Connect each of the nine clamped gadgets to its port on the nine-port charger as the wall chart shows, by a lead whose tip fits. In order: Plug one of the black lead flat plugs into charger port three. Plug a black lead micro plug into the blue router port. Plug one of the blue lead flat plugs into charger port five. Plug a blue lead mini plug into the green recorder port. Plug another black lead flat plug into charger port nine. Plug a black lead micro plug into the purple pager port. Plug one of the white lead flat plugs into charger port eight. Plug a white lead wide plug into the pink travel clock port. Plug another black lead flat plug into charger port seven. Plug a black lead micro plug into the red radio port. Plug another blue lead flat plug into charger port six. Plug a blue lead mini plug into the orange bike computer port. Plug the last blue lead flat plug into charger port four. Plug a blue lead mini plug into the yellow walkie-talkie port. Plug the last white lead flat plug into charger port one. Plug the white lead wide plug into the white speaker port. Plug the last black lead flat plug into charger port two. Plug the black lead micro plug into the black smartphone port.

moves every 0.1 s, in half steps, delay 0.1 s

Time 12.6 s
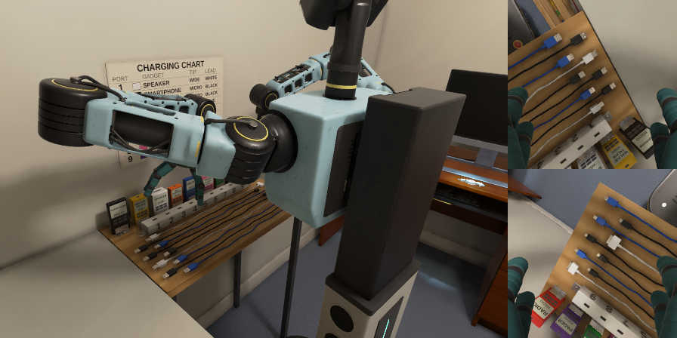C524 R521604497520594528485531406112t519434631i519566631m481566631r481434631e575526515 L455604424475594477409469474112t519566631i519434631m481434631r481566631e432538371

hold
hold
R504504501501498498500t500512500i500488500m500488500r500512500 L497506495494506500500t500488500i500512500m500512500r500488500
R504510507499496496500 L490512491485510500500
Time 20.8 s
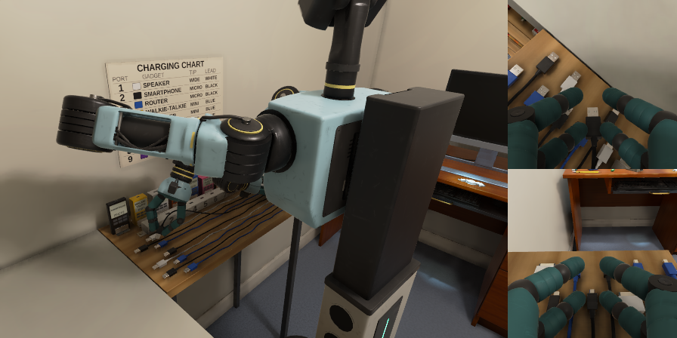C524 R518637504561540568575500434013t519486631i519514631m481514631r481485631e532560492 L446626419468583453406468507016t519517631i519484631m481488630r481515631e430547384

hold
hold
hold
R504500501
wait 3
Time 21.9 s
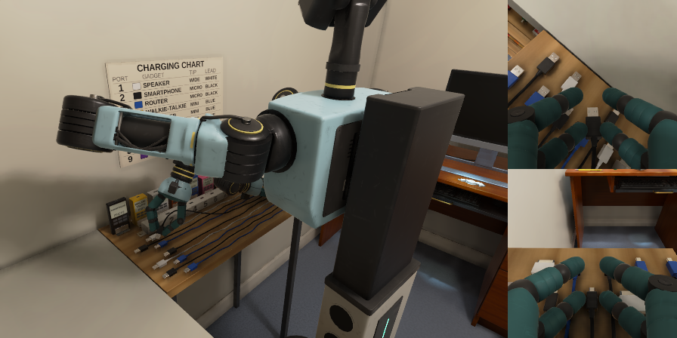C524 R519639505559541570576500435013t519486631i519514631m481514631r481485631e532561492 L446626418468582453406468508016t519517631i519484631m481488630r481515631e430547384

R502520501
hold
hold
hold
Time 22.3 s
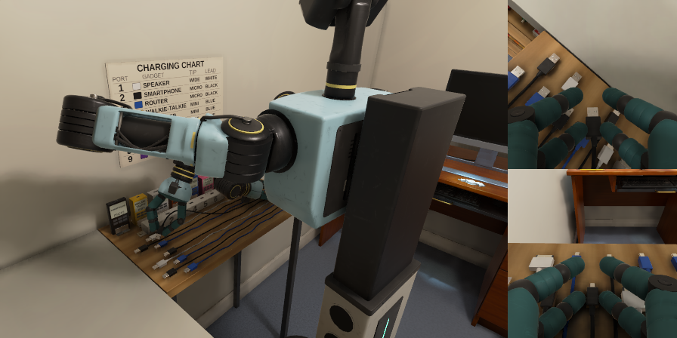C524 R519642505559540570577500436013t519486631i519514631m481514631r481485631e532563491 L446626418468583453406468507016t519517631i519484631m481488630r481515631e430547384

Rm500491498r500508499 L501500502
Rm500484493r500516493
hold
hold
Rm500487494
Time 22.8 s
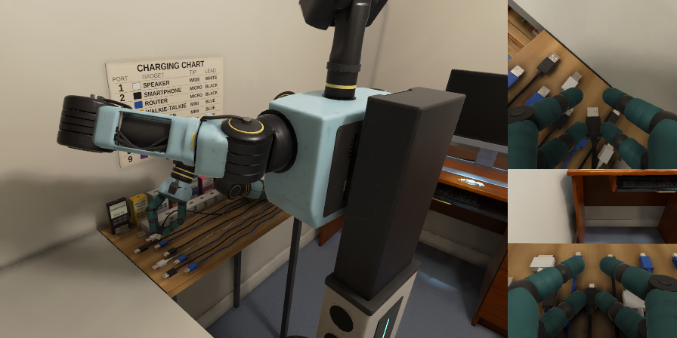C524 R518642505559540570577501436013t519486631i519514631m481510630r481487630e532563491 L446627418468582453406468508016t519517631i519484631m481488630r481515631e430548385

hold
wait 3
R503494497496504507500
R504480495496510515500
R504466495496516522500m500488494
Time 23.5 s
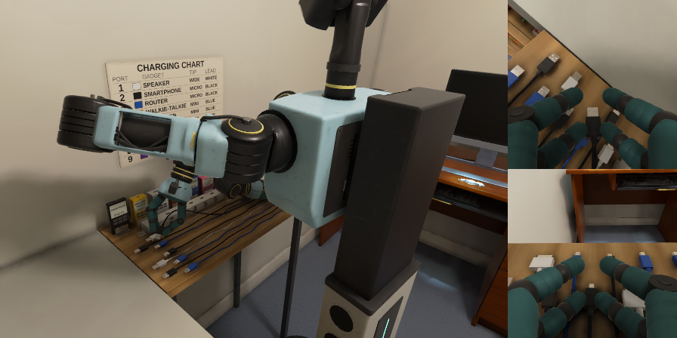C524 R518641505558542569576502435013t519486631i519514631m481510629r481487630e532563491 L446627418468582453406468508016t519517631i519484631m481488630r481515631e430548384

R506458495496520528500
R506458495497522530500
R505460497497522530500
R504474499498516520500r500515493
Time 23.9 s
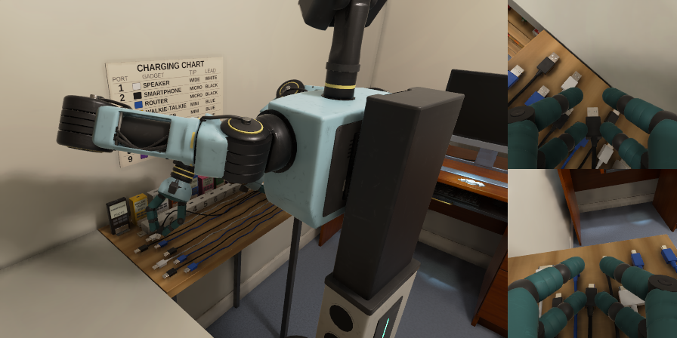C524 R519635504558553562567513427013t519486631i519514631m481510629r481487630e536555497 L446626418468582453406468507016t519517631i519484631m481488630r481515631e430548384

hold
R502496501499504502500
R502498499
hold
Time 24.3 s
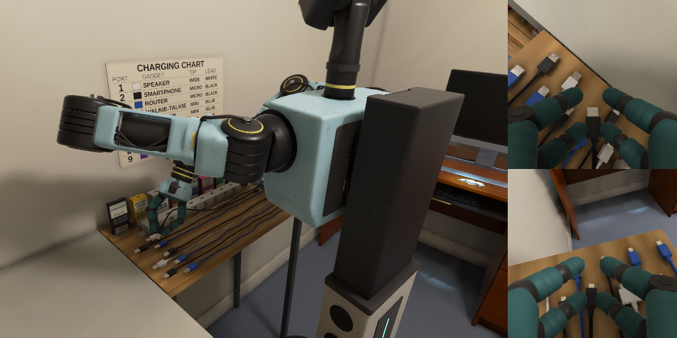C524 R519633504557557558562516423013t519486631i519514631m481510629r481487630e539552501 L446626418468582453406468508016t519517631i519484631m481488630r481515631e430547384

hold
R491484487499510512500 L506488502508494500500
R479468473499520527500 L507478504516488501500
R469456464498526535500 L507472504522484502500
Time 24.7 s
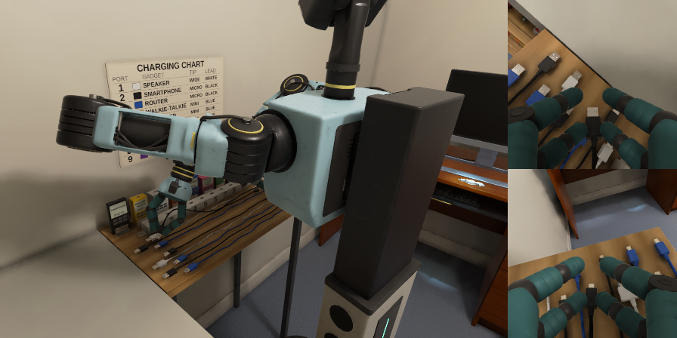C524 R518631503557560556559518421013t519486631i519514631m481510629r481487630e539552501 L446626419469584455405468505016t519517631i519484631m481488630r481515631e430547384

R468454460497528539500 L507470504524484503500
R466456459497528539500 L507472504522484502500
R466456461497530539500 L506470508522484502500
R466458461497530539500 L505472510522484502500
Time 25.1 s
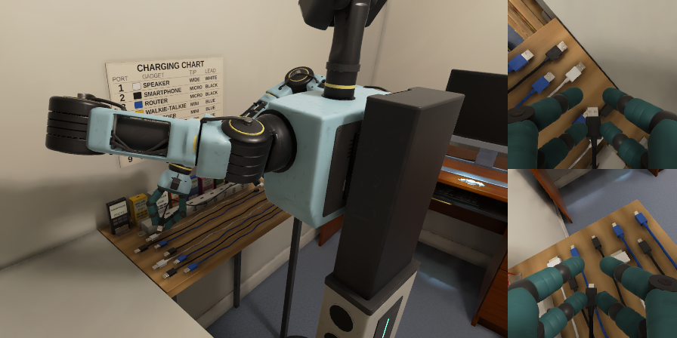C524 R512624496550573547539529413013t519486631i519514631m481510629r481487630e541546503 L447621420472589464406467491016t519517631i519484631m481488630r481515631e430546377

R466458461495528538500e510468503 L505472512522484502500
R464458458495528538500e512470503 L503474511524484503500
R462460458498528537500 L502474513523484500500
R460462457498530537500 L500476515523484500500
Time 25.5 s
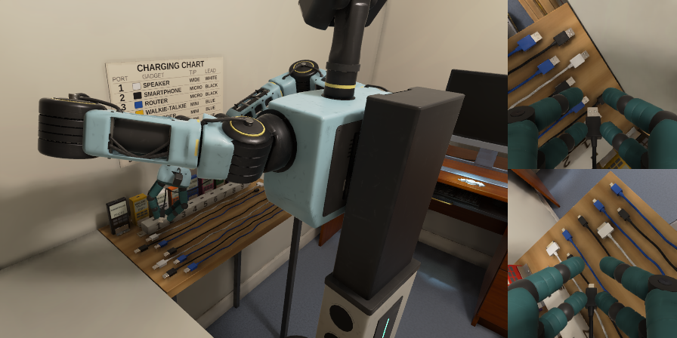C524 R505617488539584537516533407013t519486631i519514631m481510629r481487630e543541504 L448616422474593474408468478016t519517631i519484631m481488630r481515631e430545371

R458464457497530539500 L499476516523482500500
R458466457495528538500 L499478518522482502500
R456470456495528538500 L498478520524484503500
R454476458497528539500 L498480520524484503500
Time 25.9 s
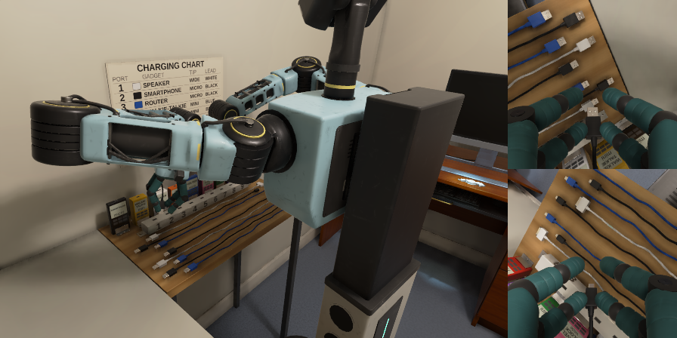C524 R496611481525592530492533406013t519486631i519514631m481510629r481487630e544538503 L447612425476596485411472464016t519517631i519484631m481488630r481515631e431545365

R448482458497528541500e493488490 L496482520524484503500
R442488462497528541500e491492489 L496482522522484502500
R437492472497528539500e489496488 L495484524522484502500
R435498487495528538500e492504493 L495486526522484502500
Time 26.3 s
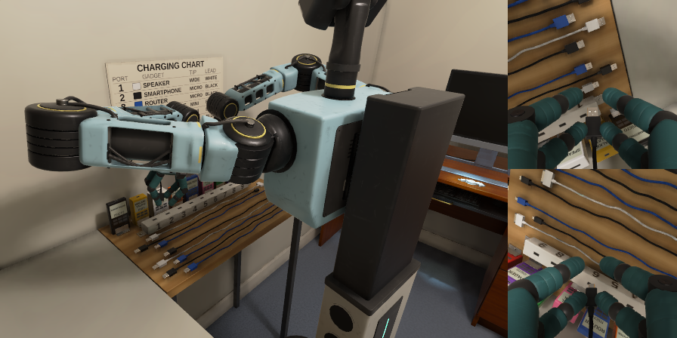C524 R486608473508596526469527409013t519486631i519514631m481510629r481487630e543536502 L446609429475597496416477452016t519517631i519484631m481488630r481515631e432545362

R434500504497528539500e497502497 L492488527525484501500
R436502519497528541500 L492488527525484501500
R440504528497528541500 L493490525524484503500
R441508537497528541500 L493490525524484503500
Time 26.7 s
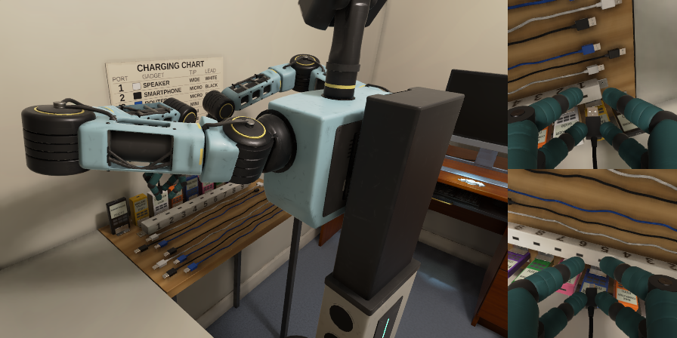C524 R474608474490596525448516416013t519486631i519514631m481510629r481487630e542536501 L444607434475596507421484441016t519517631i519484631m481488630r481515631e432545359

R444512544497526539500 L492492527524484503500
R441526552498520529500 L490492528525484501500
R440542556499512518500 L490494528524484503500
R449552548 L490496528522484502500
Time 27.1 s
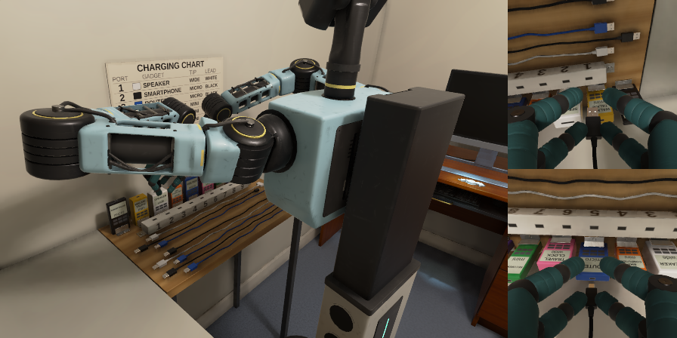C524 R463611482475593525434503425013t519486631i519514631m481510629r481487630e543539502 L442606439472594518428492432016t519517631i519484631m481488630r481515631e433546358

R465550534 L490496526522484502500
R484534518 L495496517
L500496508508494500500
hold
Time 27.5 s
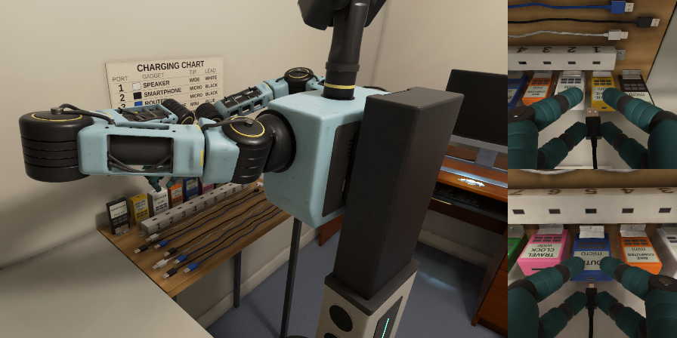C524 R456619488473593526433502425013t519486631i519514631m481510629r481487630e540546501 L440606444470592526434500425016t519517631i519484631m481488630r481515631e433547357

L502498499502500501500
hold
hold
hold
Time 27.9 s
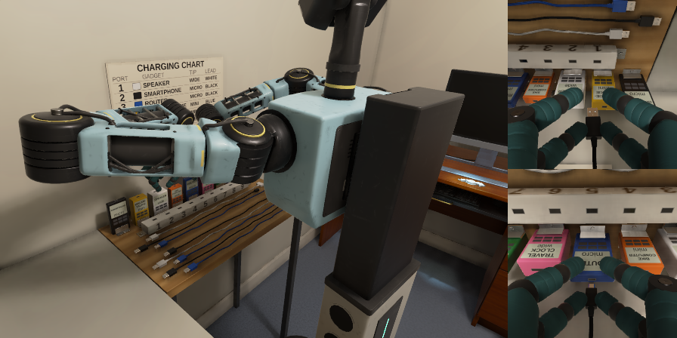C524 R456619488473593526434502425013t519486631i519514631m481510629r481487630e540546501 L440606444470591527434500425016t519517631i519484631m481488630r481515631e433547357

hold
hold
hold
hold
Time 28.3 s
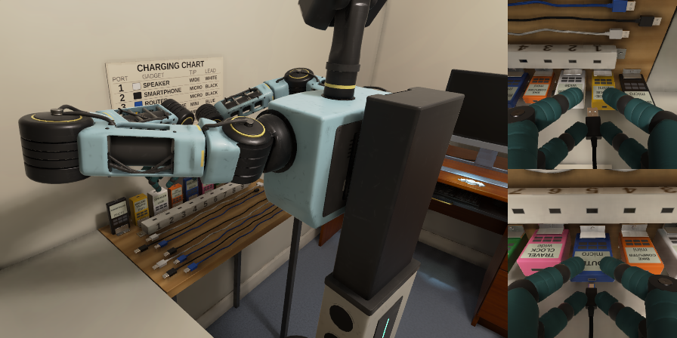C524 R457619488473593526434502425013t519486631i519514631m481510629r481487630e540546501 L440606444470591527434500425016t519517631i519484631m481488630r481515631e433547357

hold
Rm500485492r500516493
hold
hold
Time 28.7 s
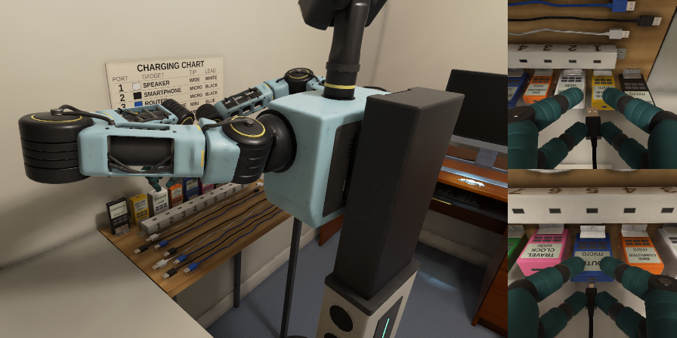C524 R456619488473593526434502425013t519486631i519514631m481510629r481487630e540546501 L440606444470591527434500425016t519517631i519484631m481488630r481515631e433547357

hold
Rm500485493
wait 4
R502508499504500501500e492496491
R501514498508502502500e489500488 Le501490504
R498514501e489502488
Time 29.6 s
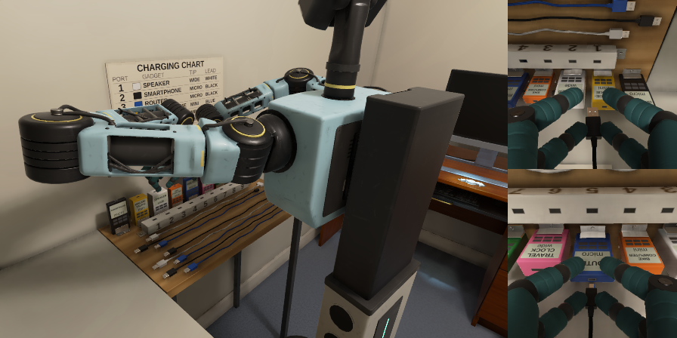C524 R456619488473593526434502425013t519486631i519514631m481510629r481487630e540546501 L440606444470591527434500425016t519517631i519484631m481488630r481515631e433547357

R497510503
R498508508
R498506506
R501508504
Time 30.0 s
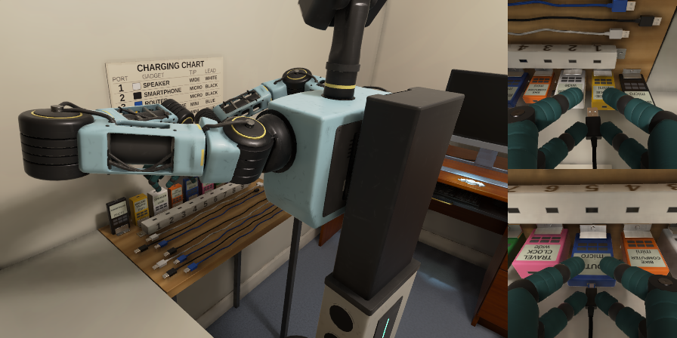C524 R455621488472592529433504426013t519486631i519514631m481510629r481487630e538546499 L440606444470591527434500425016t519517631i519484631m481488630r481515631e433546357

R502510501500498500500
R506512502502484501500
R507514504501474502500
R503514503501490502500
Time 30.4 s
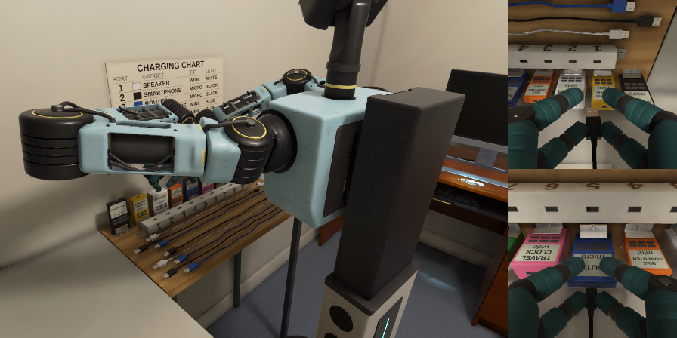C524 R455622488472591529435504424013t519486631i519514631m481510629r481487630e538547500 L440605443470591527434500425016t519517631i519484631m481488630r481515631e433546357

R501514498499516502500 L501500502
R495514494500536500500
R493514494499538498500
R498510499501516498500
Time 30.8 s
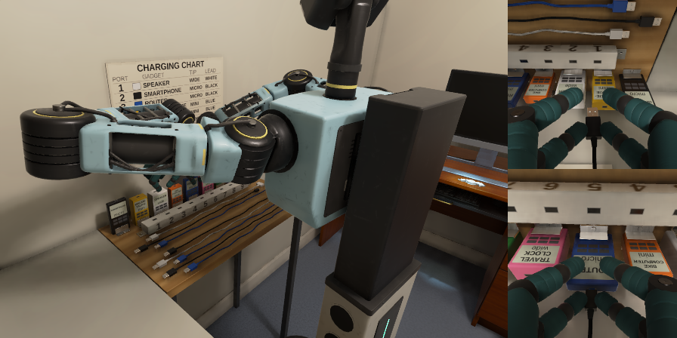C524 R455624488471591531433503426013t519486631i519514631m481510629r481487630e538548499 L441606444470591527434500425016t519517631i519484631m481488630r481515631e433546357

R505506504500486500500
R508508507500464500500e522494523
R508508507498460499500
R505508504498484499500
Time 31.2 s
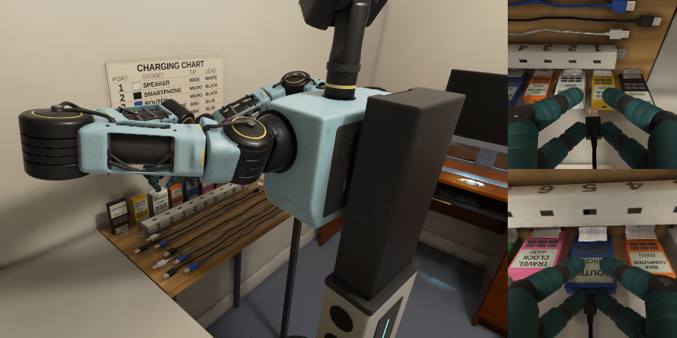C524 R455624489470590530436504424013t519486631i519514631m481509629r481487630e539548500 L441605444470591527434500425016t519517631i519484631m481488630r481515631e433546357

R501508498498512499500
R499508498499526498500
R499508498499522498500
R502502499499508498500
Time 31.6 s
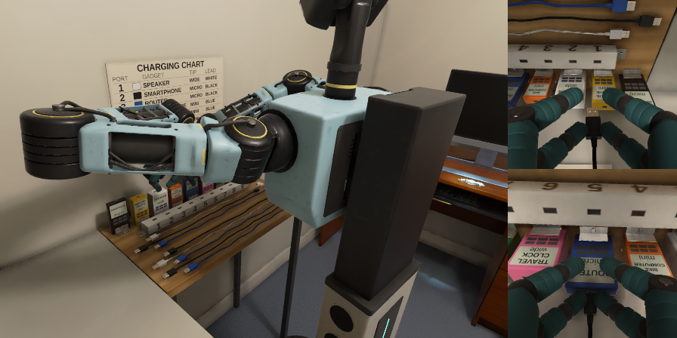C524 R455624489470590531434504425013t519486631i519514631m481509629r481487630e538548499 L440606444470591527434500425016t519517631i519484631m481488630r481515631e433546357

R504498499498498499500
R504498501498494499500
hold
hold
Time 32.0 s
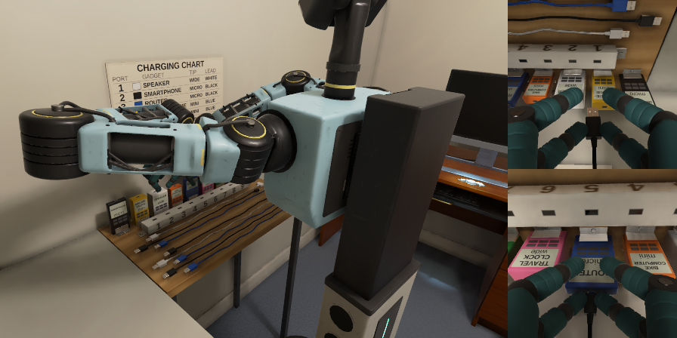C524 R455624488471591531432504426013t519486631i519514631m481510629r481487630e538548499 L440606444470591527434500425016t519517631i519484631m481488630r481515631e433546357

hold
hold
hold
R510468493 L506504493494510500500
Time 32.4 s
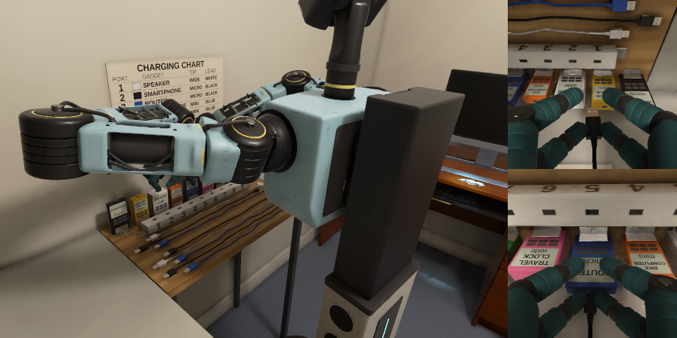C524 R455624488471591531433504426013t519486631i519514631m481510629r481487630e538548499 L440606444470591527434500425016t519517631i519484631m481488630r481515631e433546357

R521438485 L509510484488518499500
R534422476500494492500 L511512478484526499500
R544428469501488482500e510456501 L511512476482528499500
R551448469502480471500e506462495 L511514478482528499500
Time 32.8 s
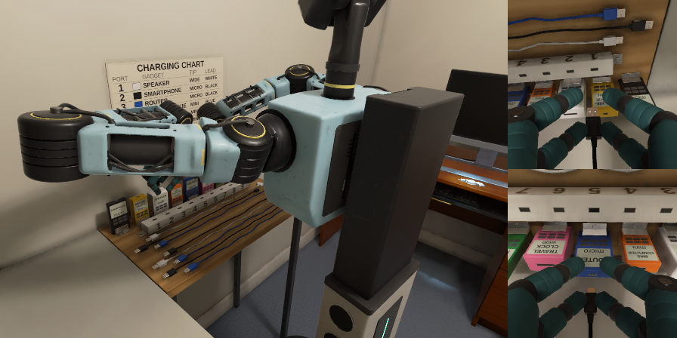C524 R459615486473591530434505425013t519486631i519514631m481510629r481487630e540544501 L441607441473593524426496433016t519517631i519484631m481488630r481515631e433546356

R555464474502476465500 L510514480482528499500
R560482488501474461500 L510516480482528499500
R565492500502474459500 L510514480482528499500
R566500509502474459500 L510514480482528499500
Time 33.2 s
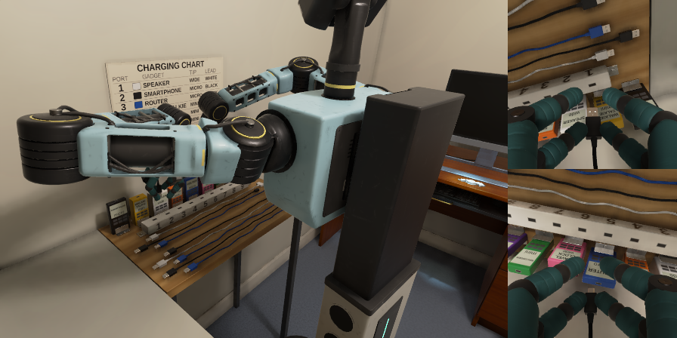C524 R468609482487595528448518417013t519486631i519514631m481510629r481487630e541538501 L443610437477596518416490447016t519517631i519484631m481488630r481515631e433547355

R564504516502474459500 L509514482482528499500
R563508520502474459500 L507516481482528499500
R562510524502474459500 L507516481482528499500
R559512525503472459500 L507516481481528501500
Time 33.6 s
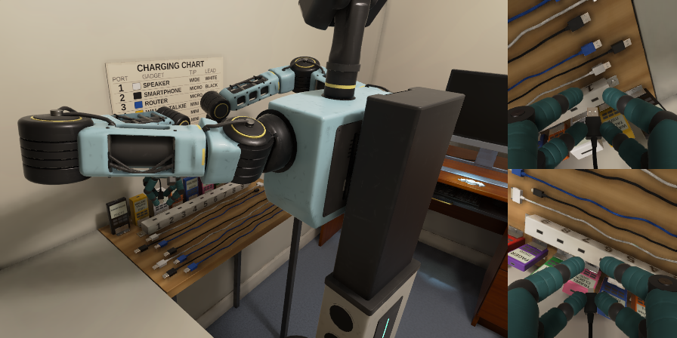C524 R479610485505596528467529410013t519486631i519514631m481510629r481487630e543538502 L444613434480597511408485464016t519517631i519484631m481488630r481515631e433547356

R557514527503472459500e500504500 L509516484481528501500
R556514529503474461500e498504499 L509516484482528499500
R556514529501474461500e498504499 L509516484482528499500
R554516528501474461500 L507516483482528499500
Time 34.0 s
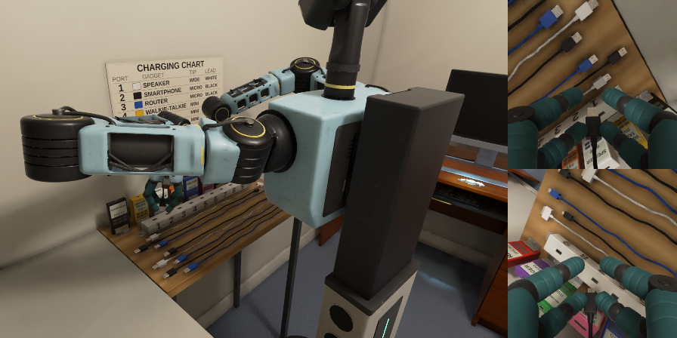C524 R489612490522592532490535407013t519486631i519514631m481510629r481487630e543539503 L445616431482598503403483482016t519517631i519484631m481488630r481515631e433547357

R554516530502474459500 L508518486482528499500
R552518530503474459500 L508518486482528499500
R552518530503474461500 L508518488482528499500
R550520529503474461500 L506518487482528499500
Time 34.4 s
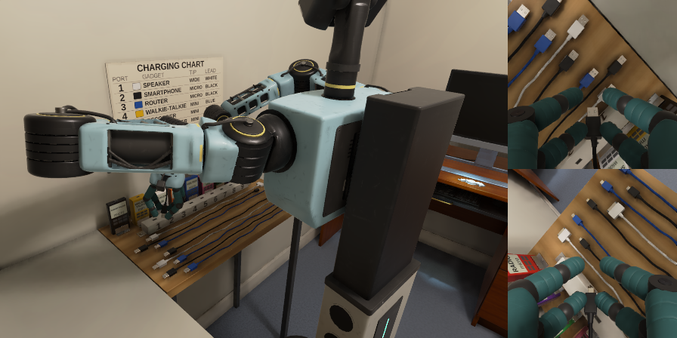C524 R498615495538584538514535407013t519486631i519514631m481510629r481487630e543540503 L446620428482598495402483501016t519517631i519484631m481488630r481515631e432547360

R550520529503474461500 L506520487482528499500
R548522528503474461500 L508520488482528499500
R548524528503472461500 L507520490482530499500
R547528526503474461500e488516492 L507520492482528499500e496492530
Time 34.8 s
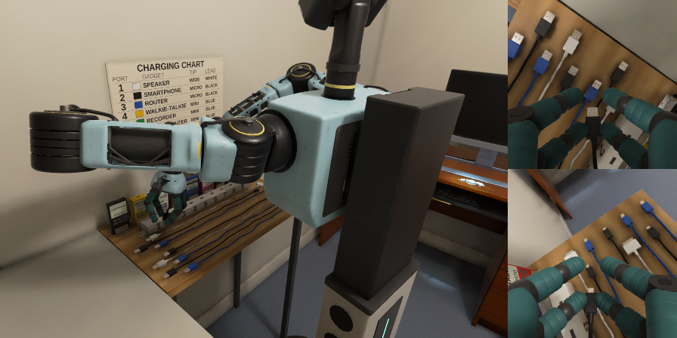C524 R507619500550573546536530412013t519486631i519514631m481510629r481487630e542543503 L446623426482597487403485520016t519517631i519484631m481488630r481515631e431548364

R545530525503474461500 L506520493482528499500
R541534524502474463500 L506522493481528501500
R541536524500474463500 L504522493481528501500
R539540522500472463500 L504524495484528499500
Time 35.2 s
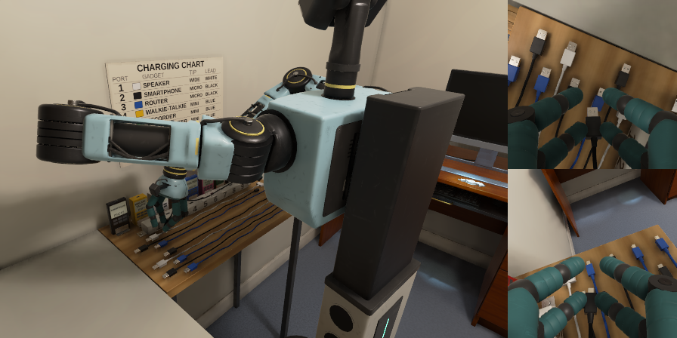C524 R514624505558560555556521419013t519486631i519514631m481510629r481487630e540546501 L447627424479596479408488538016t519517631i519484631m481488630r481515631e430547369

R536544519503472461500 L503524497484528499500
R530550517502472463500 L503524497484528499500
R527556514502476465500 L502524499482528499500
R522562511501484475500 L504524501482528499500
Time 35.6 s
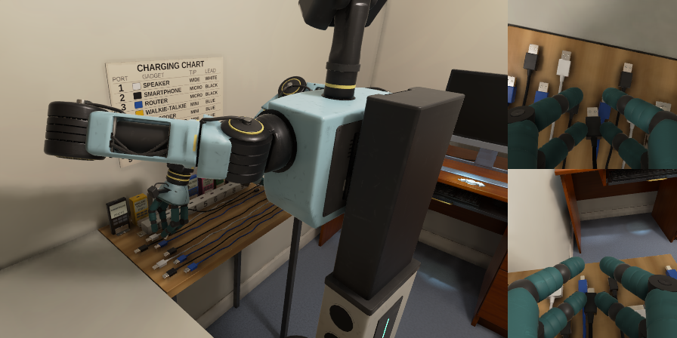C524 R520632509560546565571506430013t519486631i519514631m481510629r481487630e537553499 L447632423476593473416494554016t519517631i519484631m481488630r481515631e430548375

R518564509 L500522500484528499500
R511546505501496498500 L493516490488520499500
R508524502 L482508476e499518475
L479500473e499518460
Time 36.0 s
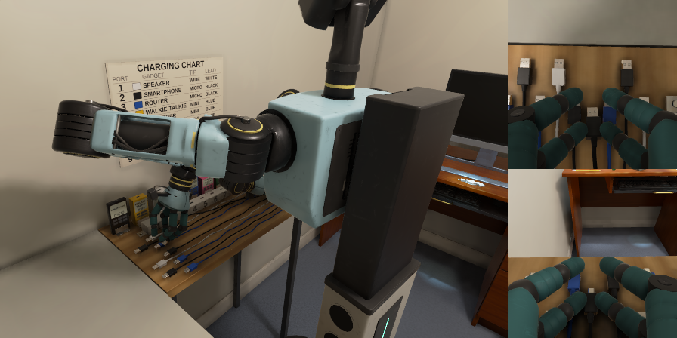C524 R523641510561540569575500434013t519486631i519514631m481510629r481487630e535562496 L446635423472591468425500566016t519517631i519484631m481488630r481515631e430549381

L482498476e500512465
L491498487
L499498498
L512498510
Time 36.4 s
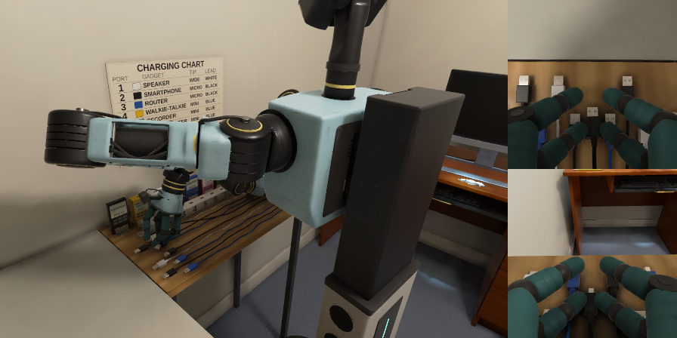C524 R523642510560541569575501434013t519486631i519514631m481510629r481487630e536563496 L443635419472591468425500566016t519517631i519484631m481488630r481515631e430551375

L519498520
L520500518
hold
hold
